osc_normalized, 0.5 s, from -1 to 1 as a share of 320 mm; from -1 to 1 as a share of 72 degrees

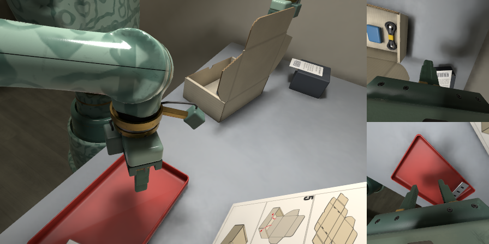R 408 -397 918, -3 -3 -100, 67 -74 0, 50. L 594 235 980, 6 -3 -100, 43 90 0, 0. Base. Camera 531 -589 1263, -18 70 -69, 93 35 10

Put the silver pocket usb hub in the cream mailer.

[0.036, -0.359, -0.040, -0.001, 0.012, -0.498, 0.09, 0.000, 0.000, 0.000, 0.000, 0.000, 0.000, 1.00, 0.000, 0.000, 0.000]
